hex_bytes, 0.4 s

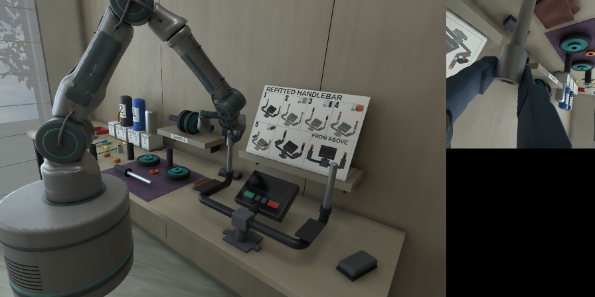R 28 298 1021, 0 64 77, -100 1 -1, 33. Base. Camera 579, 1 32 95, 100 -4 0

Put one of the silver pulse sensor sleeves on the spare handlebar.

ACD7FDA5A800800800FD7800800800
